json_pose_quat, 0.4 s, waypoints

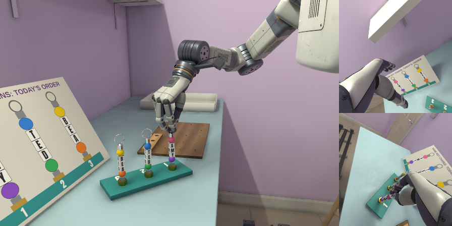R 419 -98 142, 0 1 -100, 56 83 1, 0, tips 11 45 123, 23 47 125, 7 55 125, -10 43 56, -22 42 51. L 625 -18 495, 0 0 -100, -100 0 0, 96, tips 15 12 123, 21 -106 124, 4 -106 125, -13 -107 122, -28 -104 102. Camera 281 565 364, 21 -94 -26, -98 -21 -2
{"right": {"position": [0.419, -0.098, 0.142], "rotation": [0.001, -0.293, -0.956, -0.007], "gripper": 0.000, "thumb": [0.011, 0.045, 0.123], "index": [0.023, 0.047, 0.125], "middle": [0.007, 0.055, 0.125], "ring": [-0.010, 0.043, 0.056], "little": [-0.022, 0.042, 0.051]}, "left": {"position": [0.625, -0.018, 0.495], "rotation": [0.000, 0.707, -0.707, 0.000], "gripper": 0.096, "thumb": [0.015, 0.012, 0.123], "index": [0.021, -0.106, 0.124], "middle": [0.004, -0.106, 0.125], "ring": [-0.013, -0.107, 0.122], "little": [-0.028, -0.104, 0.102]}}

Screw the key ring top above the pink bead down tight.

{"right": {"position": [0.419, -0.100, 0.141], "rotation": [0.002, -0.249, -0.969, 0.001], "gripper": 0.014, "thumb": [0.013, 0.029, 0.123], "index": [0.023, 0.063, 0.125], "middle": [0.008, 0.069, 0.125], "ring": [-0.010, 0.041, 0.059], "little": [-0.022, 0.041, 0.052]}, "left": {"position": [0.625, -0.019, 0.495]}}
